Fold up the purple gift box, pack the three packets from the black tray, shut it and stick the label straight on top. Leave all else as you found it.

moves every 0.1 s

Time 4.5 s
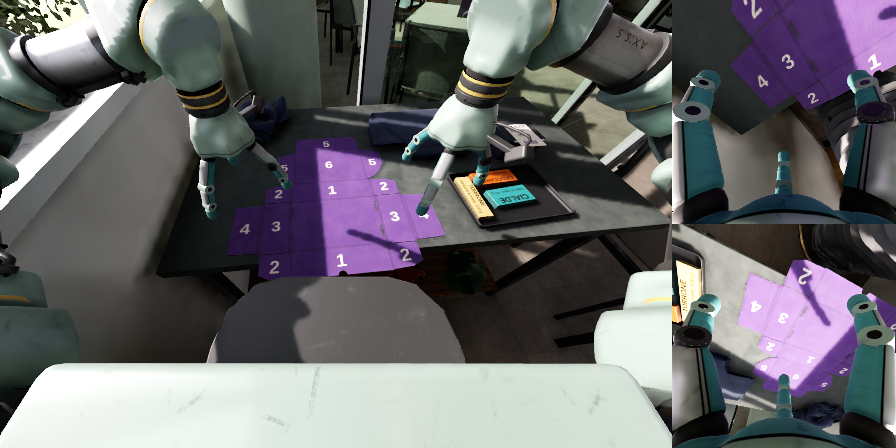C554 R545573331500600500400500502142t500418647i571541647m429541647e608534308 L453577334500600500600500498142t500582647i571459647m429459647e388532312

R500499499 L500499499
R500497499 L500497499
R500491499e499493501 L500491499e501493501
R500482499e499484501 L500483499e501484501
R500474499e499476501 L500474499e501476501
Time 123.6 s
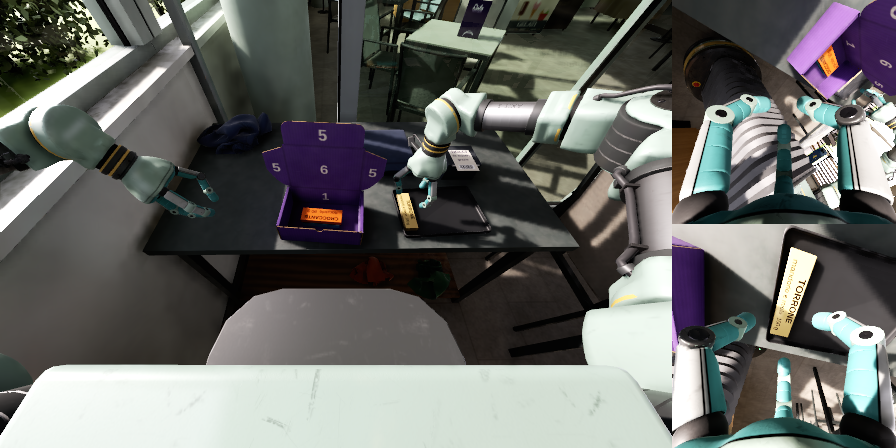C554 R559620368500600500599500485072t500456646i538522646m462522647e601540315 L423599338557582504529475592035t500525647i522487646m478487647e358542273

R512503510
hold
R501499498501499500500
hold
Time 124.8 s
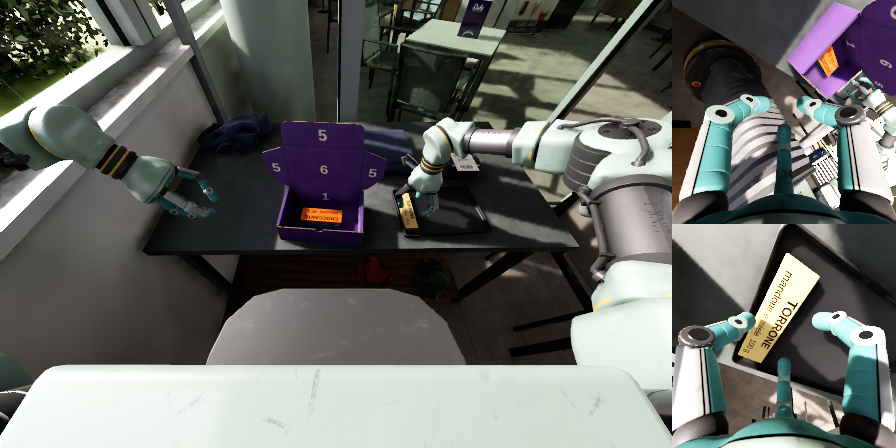C554 R563639371500600500600500502072t500456646i538522646m462522647e598551316 L423599338557582504529475592035t500525647i522487646m478487647e358542273

R500509499
hold
hold
hold
hold
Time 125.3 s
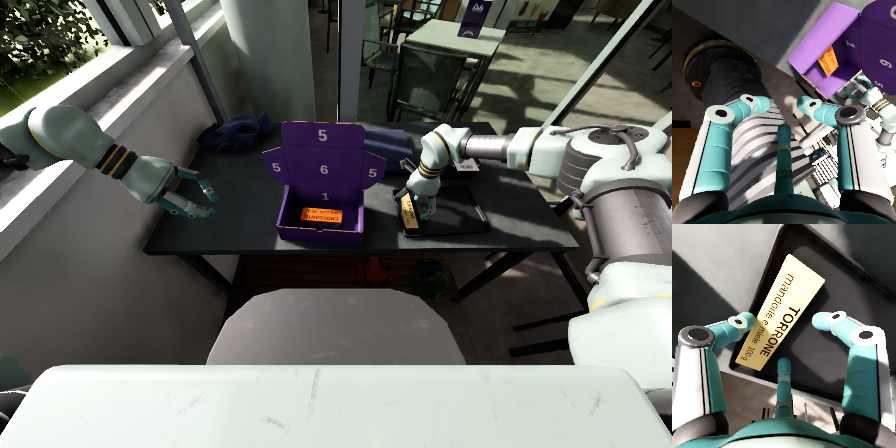C554 R563641372500600500600500502072t500456646i538522646m462522647e598553317 L423599338557582504529475592035t500525647i522487646m478487647e358542273

R504499499
R508499499
R511499499
R512499499
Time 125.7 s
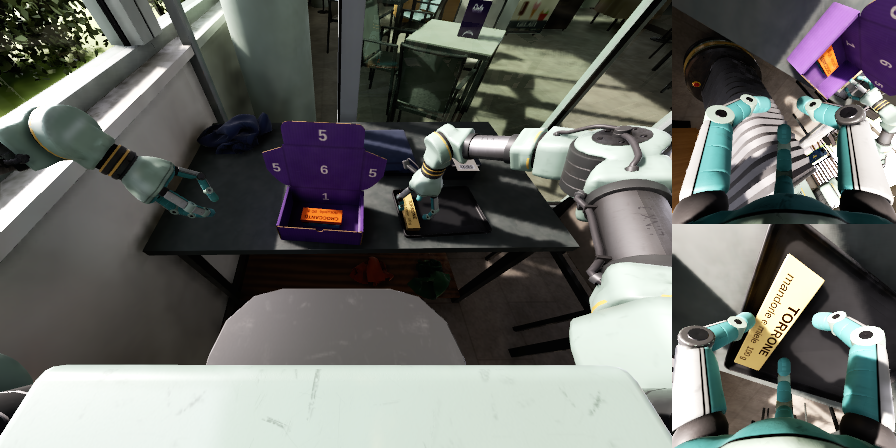C554 R565641371500600500600500502073t500455646i538522646m462522647e599553316 L423599338557582504529475592035t500525647i522487646m478487647e358542273

R511498499
R509496499t500501500
R503495499
R498495499
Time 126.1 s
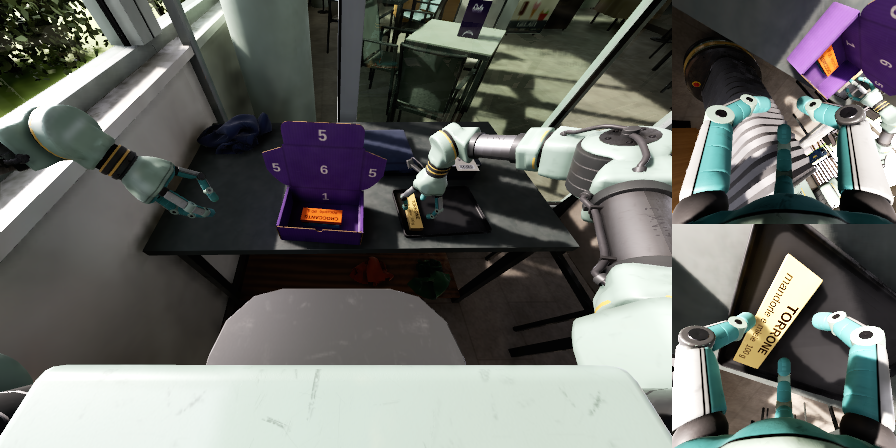C554 R568640371500600500600500502072t500456646i538522646m462522647e600552315 L423599338557582504529475592035t500525647i522487646m478487647e358542273

R495496499
R495497499
hold
hold
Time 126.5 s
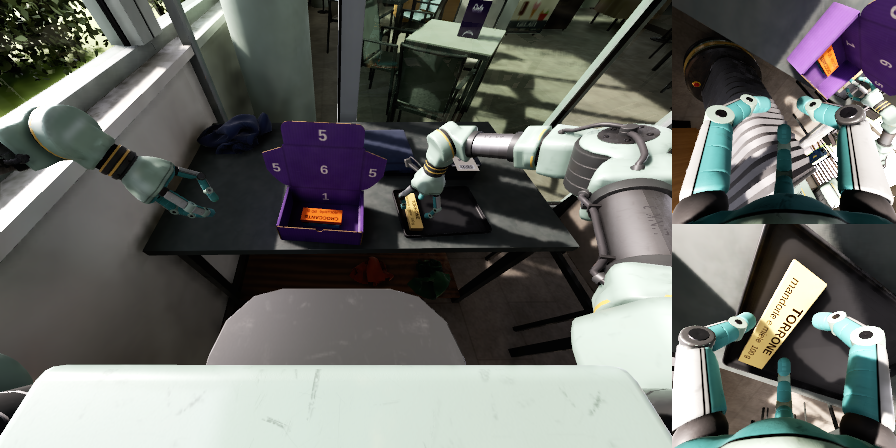C554 R566640372500600500600500502072t500456647i538522646m462522647e600552316 L423599338557582504529475592035t500525647i522487646m478487647e358542273

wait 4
R501499498
hold
hold
hold
R500499498500502500500
R499500498500503500500
R499505498500503500500
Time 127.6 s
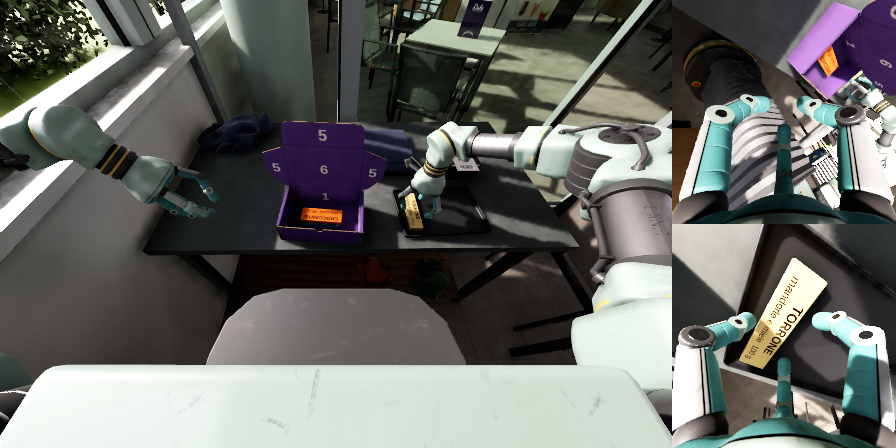C554 R566640371500600500600500500072t500456647i538522646m462522647e600552316 L423599338557582504529475592035t500525647i522487646m478487647e358542273

R499509498
R500510498
R501507499t500504500i497498500m504498500
R501504499t500505500i496498500m504497500
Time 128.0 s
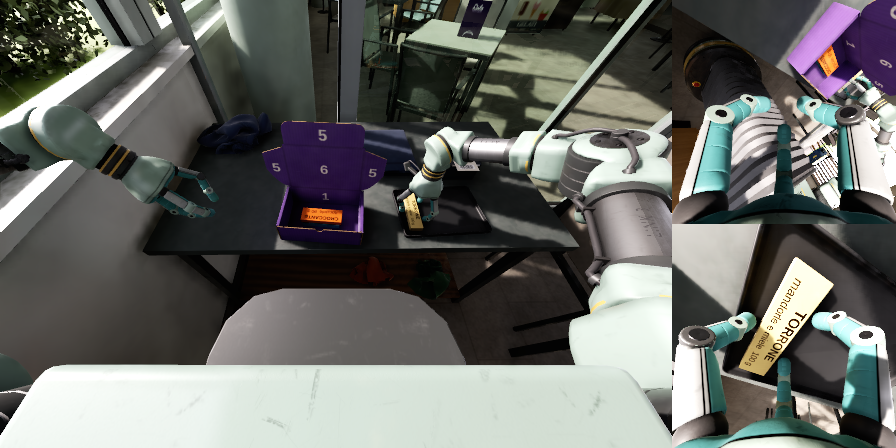C554 R566643371500600500600500499071t500457647i538522646m463522647e599554316 L423599338557582504529475592035t500525647i522487646m478487647e358542273

Rt500505500m504497500
Rt500505500i496498500m504497500
Rt500505500i496498500m505498500
Rt500505500i496498500m505498500
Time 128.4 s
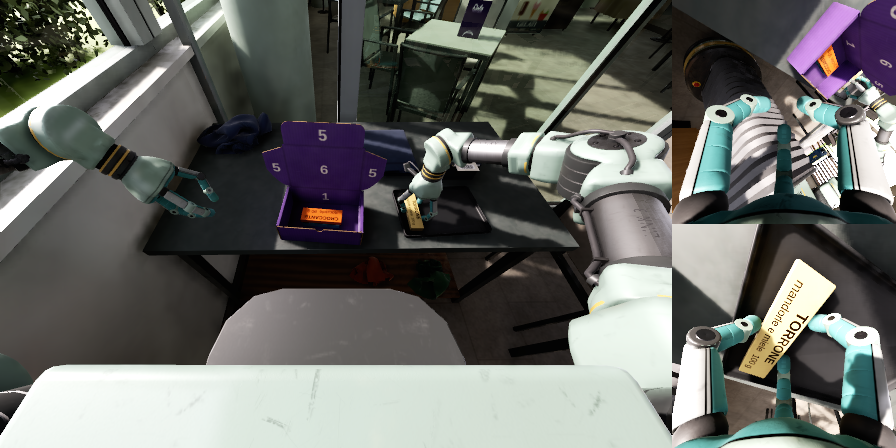C554 R566644371500600500600500499059t500463647i533519646m468518647e599555316 L423599338557582504529475592035t500525647i522487646m478487647e358542273

Rt500505500i496498500m505498500
Rt500499500i496498500m500499500
Rt500499500i496497500
Ri496497500
Ri496497500
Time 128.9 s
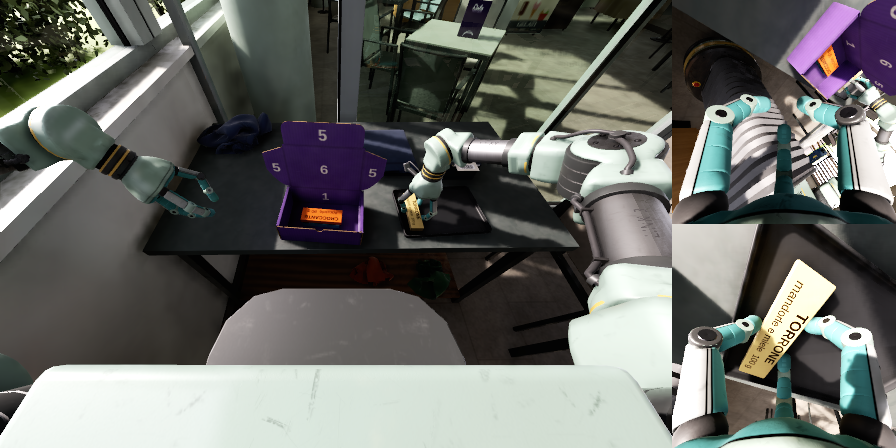C554 R566644371500600500600500499054t500463647i528517647m469518647e599554316 L423599338557582504529475592035t500525647i522487646m478487647e358542273

Ri496497500
Ri496497500
Rt500502499i499498499m502499499
Rt500507498i495496498m507496498
Rt500511497i491493496m511494496
Rt500512497i488492495m512493496
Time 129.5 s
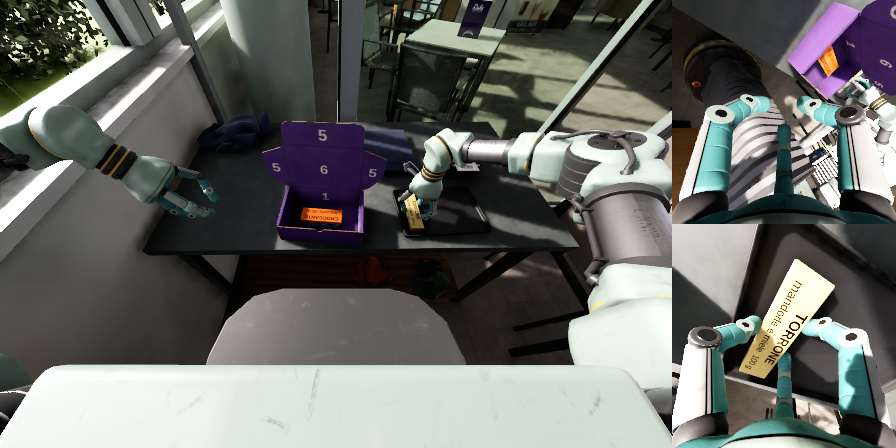C554 R566644371500600500600500499048t500464646i524516646m474516645e599554316 L423599338557582504529475592035t500525647i522487646m478487647e358542273

Ri490492496m507493498
Rt500512497i493492497
Ri496491498m502493499
hold
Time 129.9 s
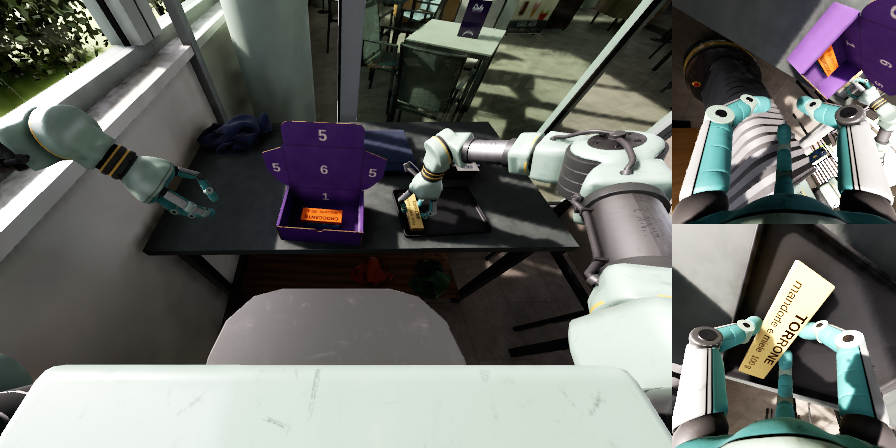C554 R566644371500600500600500499043t500465647i520515645m477515645e599554316 L423599338557582504529475592035t500525647i522487646m478487647e358542273

hold
R501491499t500511497i493493496m506494497
R501482499
R501465499
R500452498
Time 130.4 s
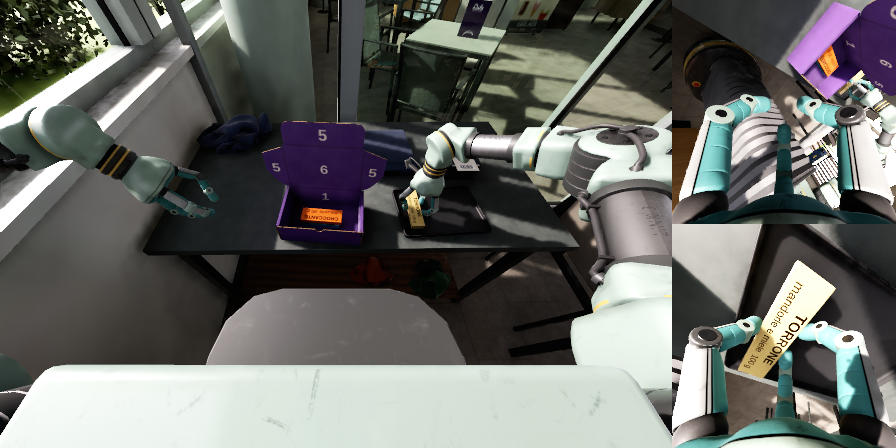C554 R566639371500600500600500499041t500465647i519515644m479515644e600551315 L423599338557582504529475592035t500525647i522487646m478487647e358542273

R500443498i496492498m504495498
R500446498
R501463498
R501482499
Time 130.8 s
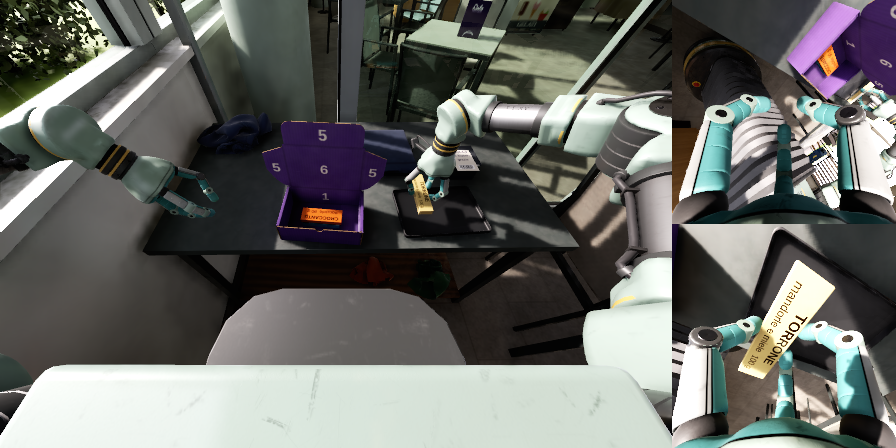C554 R566621371500600501600500499041t500465647i519515645m479515644e602540314 L423599338558582504529475592035t500525647i522487646m478487647e358542273

hold
hold
hold
R488497489500518501500t500512497i496491498m503493499
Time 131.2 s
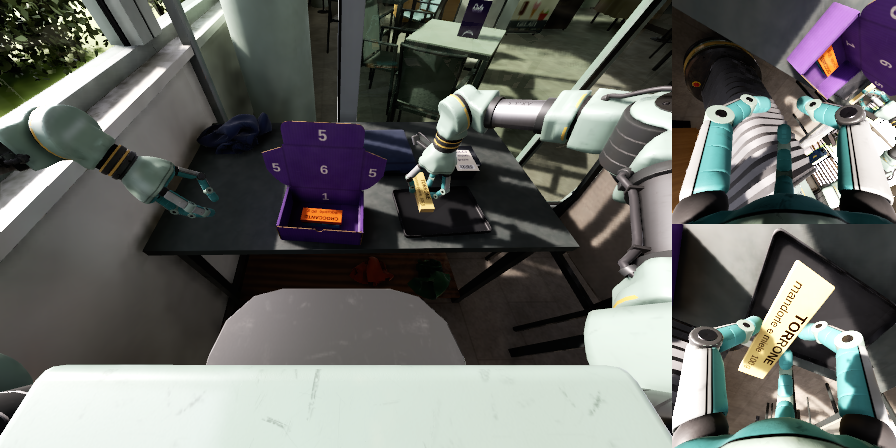C554 R566620371500600500600500499041t500465647i519515645m479515644e602540314 L423599338557582504529475592035t500525647i522487646m478487647e358542273

R476496479500536501500
R467494472500549500500
R465494471500551500500
R462495473500550500500
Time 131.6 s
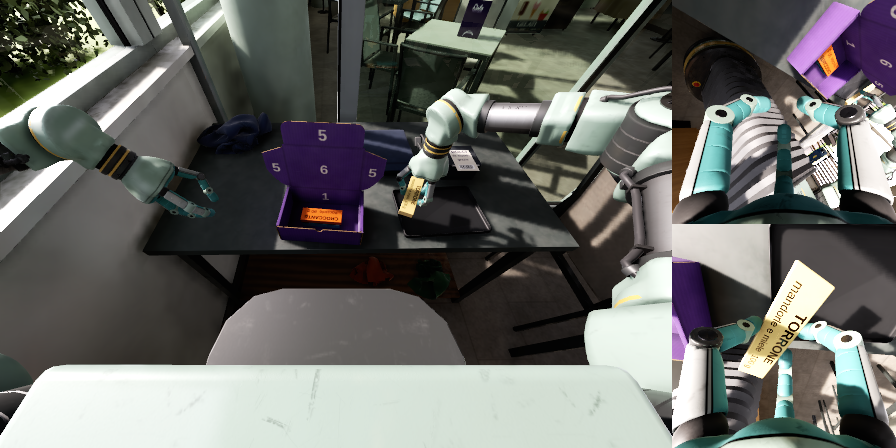C554 R556619363500600500587500451041t500464647i519515645m479515645e602539314 L423599338557582504529475592035t500525647i522487646m478487647e358542273

R457496476500548500500
R449498483500545500500
R440499489500541500500
R430501496500536501500
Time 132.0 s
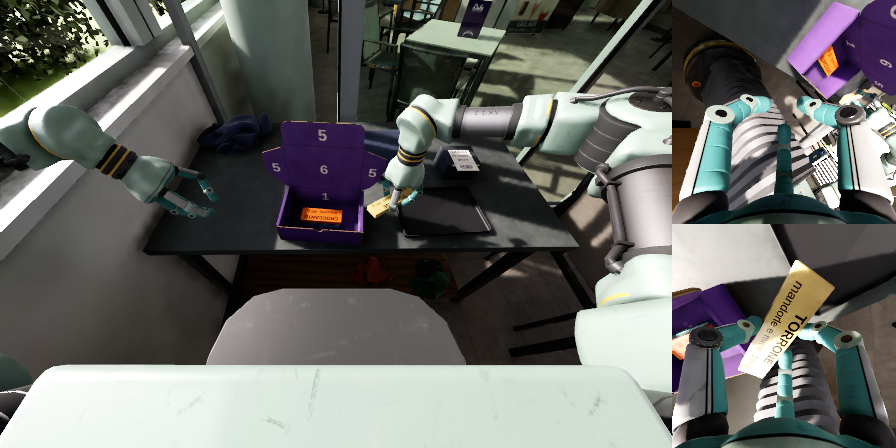C554 R538618357500600500548500412041t500464647i519515645m479515645e594542319 L423599339557582504529475592035t500525647i522487646m478487647e358542273

R421502502500532501500i497491497m503493498
R416504506500529501500
R414505508500528500500
R418508507500526500500
